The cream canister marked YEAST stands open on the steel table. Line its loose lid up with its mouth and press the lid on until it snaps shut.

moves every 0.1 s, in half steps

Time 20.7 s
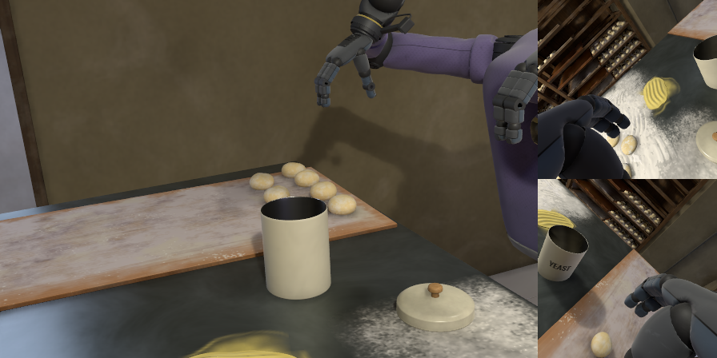C517 R534558546500600500407500464083t517489604i526592607m507592607e562545624 L578548432499600500594500535083t517511604i526408607m507408607e650537393

R503498501t500501500i500499500m500499500 L503498501
R503500492t500511501i500488500m500488500
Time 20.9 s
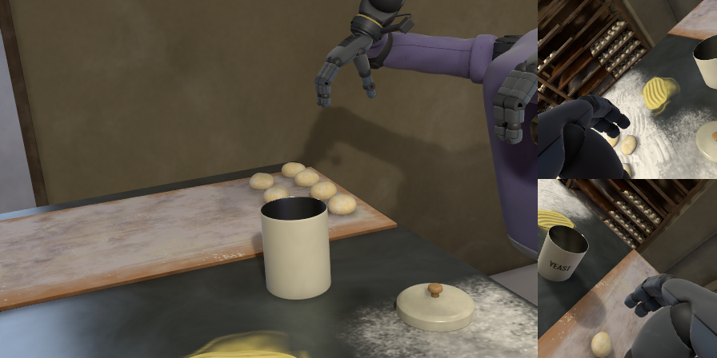C517 R534558546500600500407500464083t517490604i526591607m507591607e562545623 L578548432500600500594500535083t517511604i526408607m507408607e650537393

R508506476
R512512453t500515501i500489500m500489500
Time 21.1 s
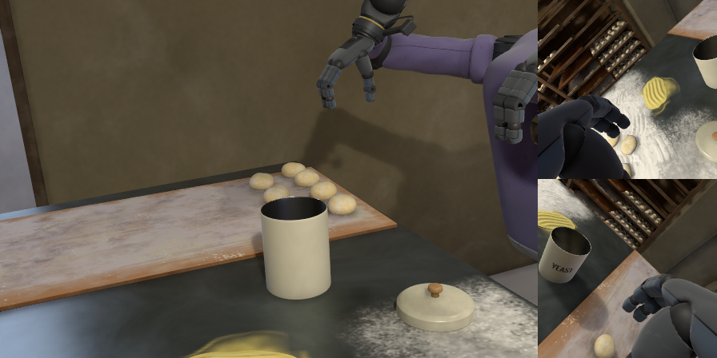C517 R534559543500600500406500465071t517497605i526583607m507583607e561545621 L578548432500600500594500535083t517511604i526408607m507408607e650537393

R517518432t500513500i500489500m500489500
R518524414t500512500i500488500m500488500
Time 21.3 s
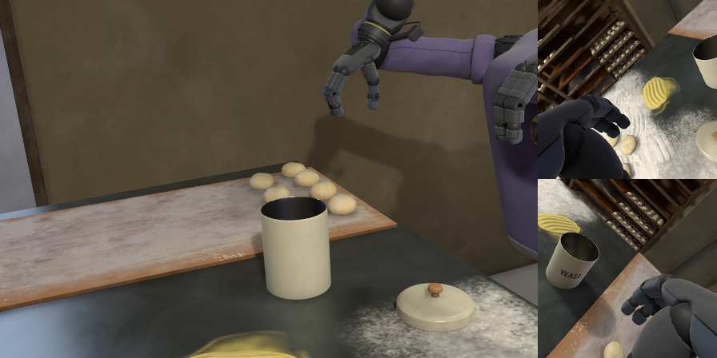C517 R536562534500600500407500464055t517506606i526576607m507576607e558545615 L578548432500600500594500535083t517511604i526408607m507408607e650537393

R521526404t500505500i500496500m500498500
R522526402t501517498i500489498m500494499
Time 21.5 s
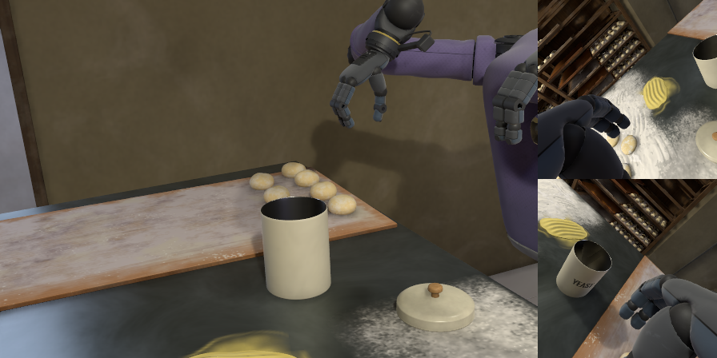C517 R539565523500600500407501464047t517510606i526572607m507572607e554546605 L578548432500600500594500535083t517511604i526408607m507408607e650537393

R522526402t500504500i500496500m500498500e481500407
R523528403t501515498i500487498m500493499e488500408
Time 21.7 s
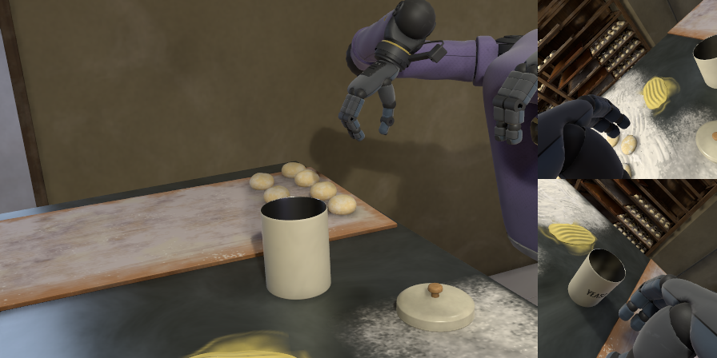C517 R541568512500600500407501464036t517517605i526569606m507569606e552546595 L578548431500600500594500535083t517511604i526408607m507408607e650537393

R521528404t500494500i500500501m500500501
R522530402i500501500m500501500
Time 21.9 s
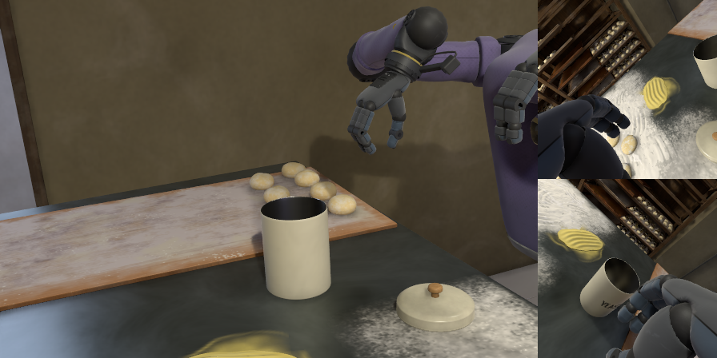C517 R543572501501600500407501464032t517519605i526566606m507566606e551546585 L578548431500600500594500535083t517511604i526408607m507408607e650537393

R521530404t499491501
R521532404
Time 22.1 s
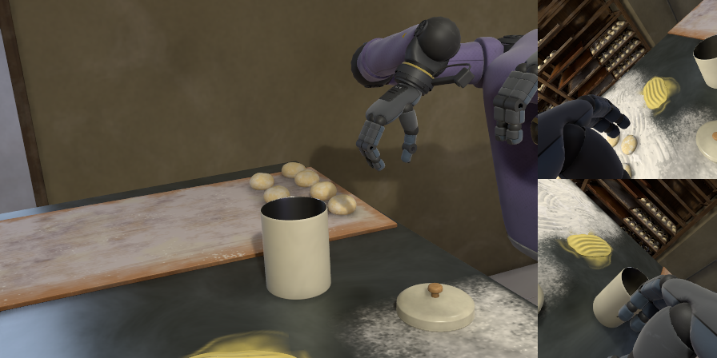C517 R545574493501600500407501464039t517513605i526568606m507568606e552547574 L578548431500600500594500535083t517511604i526408607m507408607e650537393

R521532404e519508409
R522534406
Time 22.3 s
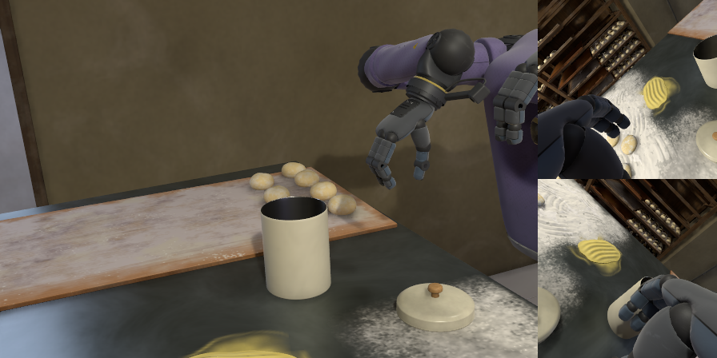C517 R547579479501600500407501464041t517512606i526569606m507569606e554548564 L578548431500600500594500535083t517511604i526408607m507408607e650537393

R521536409
R521544410e536514415
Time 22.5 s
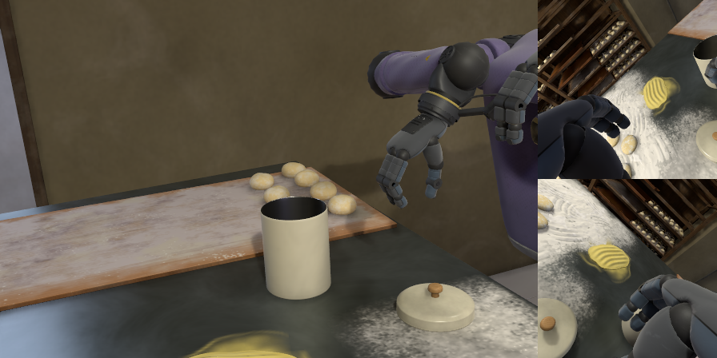C517 R549583471501600500407501464042t517512606i526569606m507569606e557550554 L578548431500600500594500535083t517511604i526408607m507408607e650537393

R519548416e539502423
R516548430e537506434
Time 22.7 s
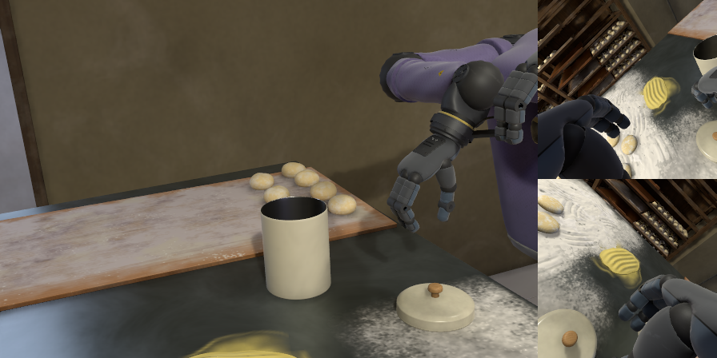C517 R552590459500600501407501464042t517512606i526569606m507569606e562550546 L578548431500600500594500535083t517511604i526408607m507408607e650537393

R510548449e530518450
R506542470
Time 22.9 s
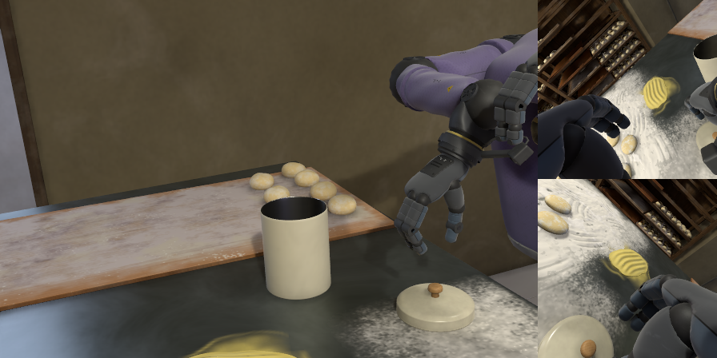C517 R552594455501600501407501464042t517512606i526569606m507569606e565551540 L578548431500600500594500535083t517511604i526408607m507408607e650537393

R504530488
R504518499
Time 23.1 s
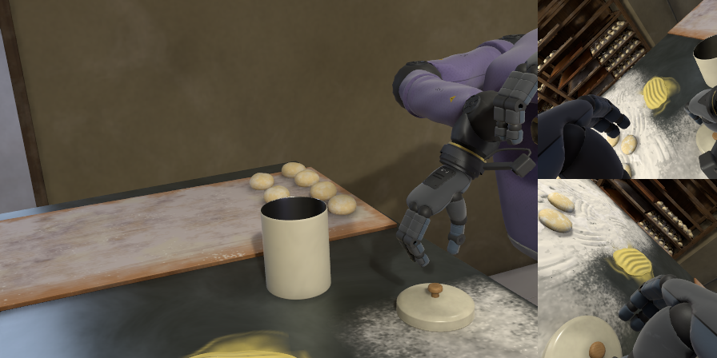C517 R553598453500600500407500464042t517512606i526569606m507569606e566554538 L578548431500600500594500535083t517511604i526408607m507408607e650537393

hold
R501498502
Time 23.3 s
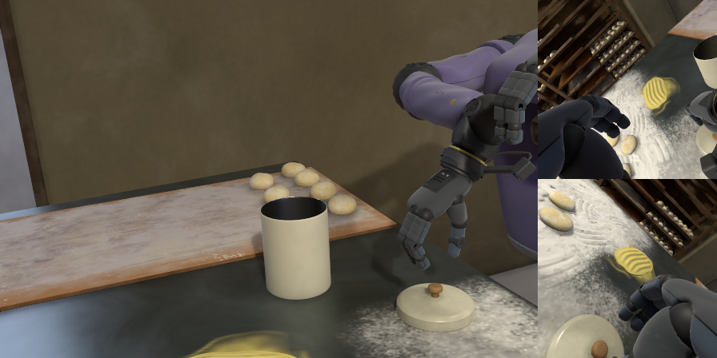C517 R553599453500600500407500464042t517512606i526569606m507569606e566554538 L578548431500600500594500535083t517511604i526408607m507408607e650537393

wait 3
R501496504
R502494506
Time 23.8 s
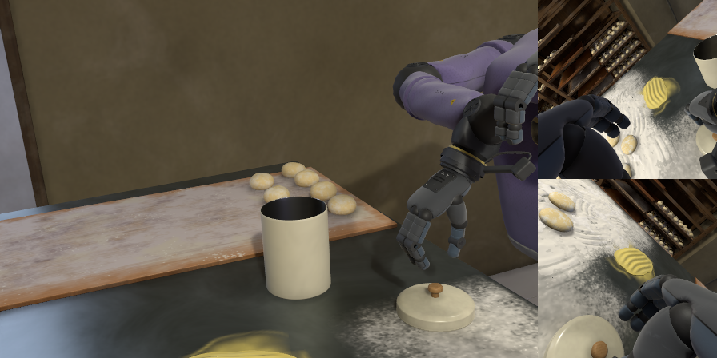C517 R553599453500600500407500464042t517512606i526569606m507569606e566554538 L578548431500600500594500535083t517511604i526408607m507408607e650537393

hold
hold
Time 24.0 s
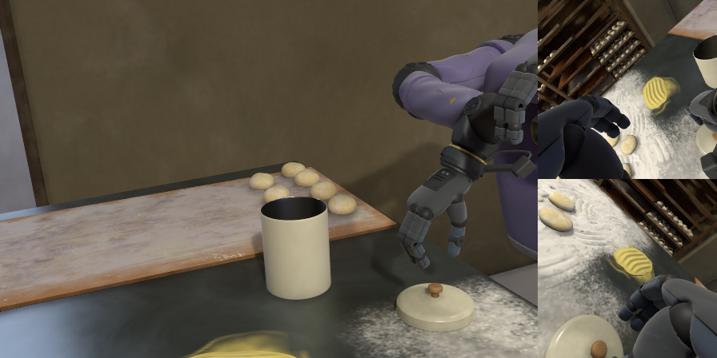C517 R553599453500600500407500464042t517512606i526569606m507569606e566554538 L578548431500600500594500535083t517511604i526408607m507408607e650537393

hold
R503512503
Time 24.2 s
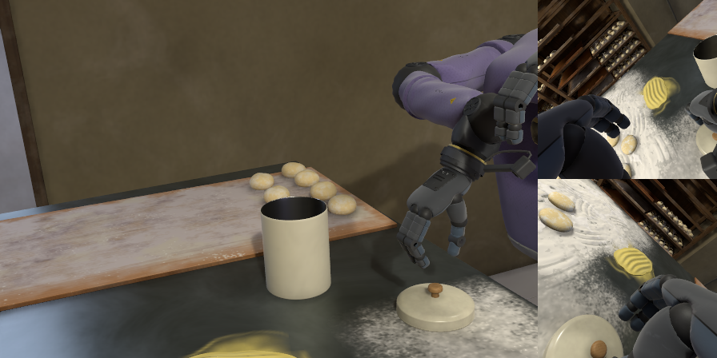C517 R553599453500600500407500464042t517512606i526569606m507569606e566554538 L578548431500600500594500535083t517511604i526408607m507408607e650537393

R505526502
R505538502
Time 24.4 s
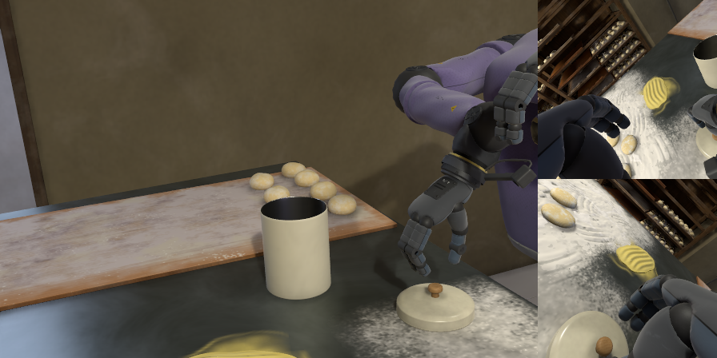C517 R553603453500600500407500464042t517512606i526569606m507569606e566556538 L578548431500600500594500535083t517511604i526408607m507408607e650537393

R503540503
R503536501
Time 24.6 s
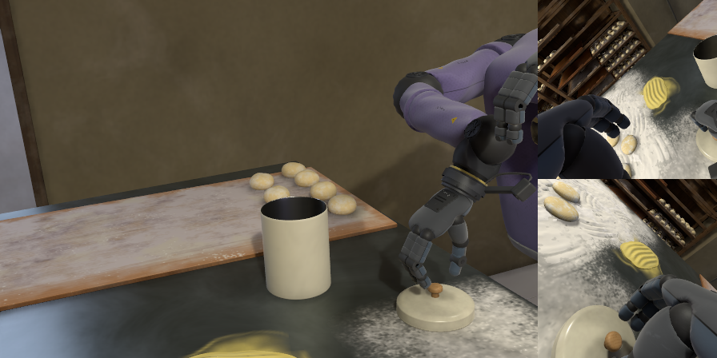C517 R553608453500600500407500464042t517512606i526569606m507569606e567559538 L578548431500600500594500535083t517511604i526408607m507408607e650537393

R501530502t500506500i500495500m500495500
R501522502
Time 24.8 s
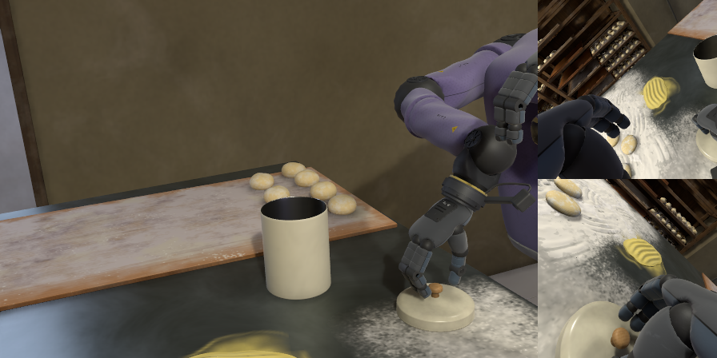C517 R553611453500600500407500464038t517514606i526567606m507567606e567561538 L578548431500600500594500535083t517511604i526408607m507408607e650537393

R501514504i500495500m500495500
Rt500504500i500495500m500495500
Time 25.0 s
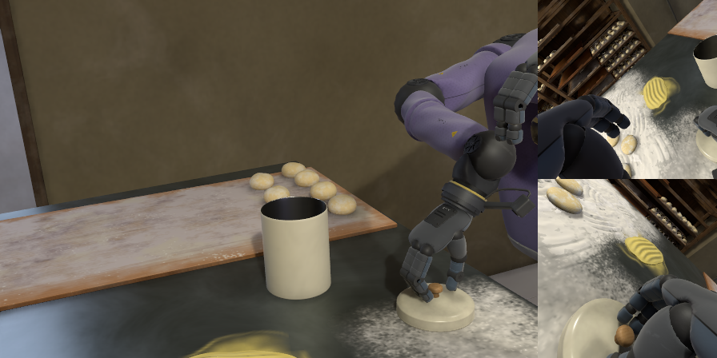C517 R553612453500600500407500464031t517517606i526564606m507564606e567562538 L578548431500600500594500535083t517511604i526408607m507408607e650537393

Rt500501500i500498500m500499500
R501498502t501508499i500495499m500497500
